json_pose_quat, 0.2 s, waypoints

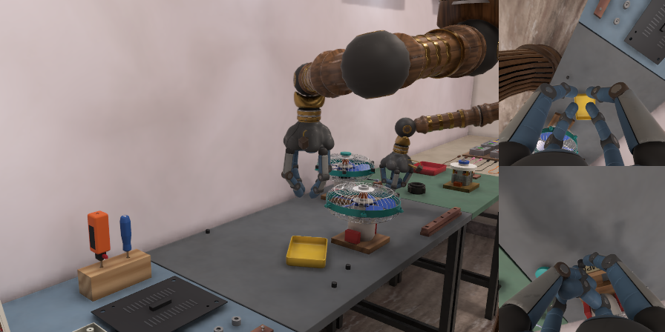R 557 -412 65, 12 6 -99, 87 47 13, 0, tips 0 21 145, 16 0 180, 0 -23 109, -14 -1 179. L 397 421 297, -1 -1 -100, 27 96 -1, 29, tips 0 25 179, 24 0 179, 0 -24 179, -24 0 179. Base. Camera -298 1415 653, 65 -72 -24, -74 -67 0
{"right": {"position": [0.557, -0.412, 0.065], "rotation": [0.036, 0.510, 0.857, 0.056], "gripper": 0.000, "thumb": [0.000, 0.021, 0.145], "index": [0.016, 0.000, 0.180], "middle": [0.000, -0.023, 0.109], "ring": [-0.014, -0.001, 0.179]}, "left": {"position": [0.397, 0.421, 0.297], "rotation": [0.002, -0.138, -0.990, 0.003], "gripper": 0.029, "thumb": [0.000, 0.025, 0.179], "index": [0.024, 0.000, 0.179], "middle": [0.000, -0.024, 0.179], "ring": [-0.024, 0.000, 0.179]}, "base": [0.000, 0.000, 0.000]}

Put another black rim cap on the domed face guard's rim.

{"right": {"position": [0.554, -0.388, 0.116], "rotation": [0.034, 0.433, 0.900, 0.045], "thumb": [0.000, 0.031, 0.132], "index": [0.008, 0.000, 0.176], "middle": [0.000, -0.026, 0.113], "ring": [-0.007, -0.001, 0.174]}, "left": {"position": [0.397, 0.421, 0.298], "gripper": 0.030, "index": [0.025, 0.000, 0.178], "middle": [0.000, -0.025, 0.179]}}
